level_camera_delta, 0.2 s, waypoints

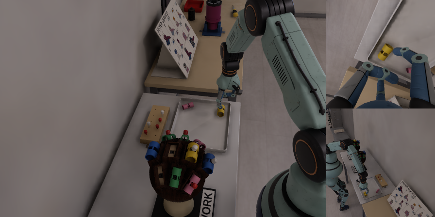R 231 829 988, 0 100 1, -98 0 21, 58, tips 0 29 102, 36 21 147, -35 21 147. Base. Camera 867, -4 65 75, 100 5 0

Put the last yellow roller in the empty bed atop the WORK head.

R499518501500501500501t500500500i500500500m500500500 B500500500
